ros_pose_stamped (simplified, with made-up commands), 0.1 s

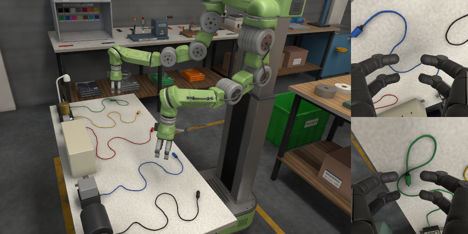R 562 -435 63, 4 -1 -100, 24 97 0, 32, tips 18 -24 131, 18 24 131, -18 24 131, -18 -24 131. L 519 295 105, 10 3 -99, 49 87 7, 32, tips 18 24 131, 18 -24 130, -18 -24 130, -18 24 131. Base. Camera 845 1128 795, -35 -79 -50, -92 38 5
right_pose: {position: {x: 0.5622, y: -0.4348, z: 0.0633}, orientation: {x: 0.121, y: 0.992, z: -0.003, w: 0.023}}
right_gripper: {position: 0.0322}
right_thumb: {thumb_x: 0.0184, thumb_y: -0.0243, thumb_z: 0.1308}
right_index: {index_x: 0.0184, index_y: 0.0239, index_z: 0.1308}
right_middle: {middle_x: -0.0184, middle_y: 0.0239, middle_z: 0.1308}
right_ring: {ring_x: -0.0184, ring_y: -0.0239, ring_z: 0.1308}
left_pose: {position: {x: 0.5192, y: 0.2948, z: 0.1053}, orientation: {x: 0.257, y: 0.965, z: 0.026, w: 0.047}}
left_gripper: {position: 0.0317}
left_thumb: {thumb_x: 0.0184, thumb_y: 0.0240, thumb_z: 0.1307}
left_index: {index_x: 0.0184, index_y: -0.0237, index_z: 0.1305}
left_middle: {middle_x: -0.0184, middle_y: -0.0237, middle_z: 0.1305}
left_ring: {ring_x: -0.0184, ring_y: 0.0238, ring_z: 0.1307}
base: {forward: 0.0000, left: 0.0000, turn_left: 0.000}

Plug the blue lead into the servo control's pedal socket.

right_pose: {position: {x: 0.5636, y: -0.4420, z: 0.0552}, orientation: {x: 0.099, y: 0.995, z: -0.002, w: 0.004}}
right_gripper: {position: 0.0318}
right_thumb: {thumb_x: 0.0184, thumb_y: -0.0242, thumb_z: 0.1308}
right_index: {index_x: 0.0184, index_y: 0.0235, index_z: 0.1308}
right_middle: {middle_x: -0.0184, middle_y: 0.0235, middle_z: 0.1308}
right_ring: {ring_x: -0.0184, ring_y: -0.0235, ring_z: 0.1308}
left_pose: {position: {x: 0.4980, y: 0.2759, z: 0.0967}, orientation: {x: 0.381, y: 0.924, z: 0.026, w: 0.033}}
left_gripper: {position: 0.0322}
left_thumb: {thumb_x: 0.0184, thumb_y: 0.0244, thumb_z: 0.1308}
left_index: {index_x: 0.0184, index_y: -0.0244, index_z: 0.1308}
left_middle: {middle_x: -0.0184, middle_y: -0.0244, middle_z: 0.1308}
left_ring: {ring_x: -0.0184, ring_y: 0.0241, ring_z: 0.1308}
base: {forward: 0.0001, left: 0.0000, turn_left: 0.000}
